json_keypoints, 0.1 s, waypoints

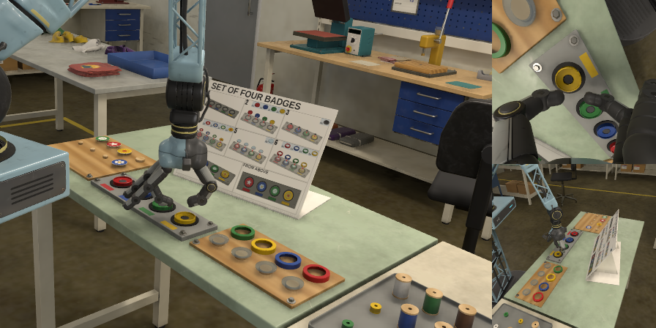R 569 -77 37, 0 0 -100, -60 80 0, 32, tips 0 -28 158, 30 122 159, 0 27 160, -30 125 157. Camera -483 -787 615, 83 43 -34, 49 -87 9
{"arm": {"points": [568.9, -76.9, 156.7, 584.7, -97.5, 36.7, 553.5, -56.1, 36.6], "thumb": [0.0, -28.2, 157.7], "index": [30.3, 122.3, 159.2], "middle": [0.0, 27.0, 160.1], "ring": [-30.3, 124.7, 157.1]}}

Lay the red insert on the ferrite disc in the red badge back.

{"arm": {"points": [587.2, -36.3, 158.5, 607.7, -62.7, 38.4, 567.1, -8.8, 38.6], "thumb": [0.0, -36.0, 157.7], "index": [30.3, 124.8, 156.8], "middle": [0.0, 34.3, 160.1], "ring": [-30.3, 123.0, 158.1]}}
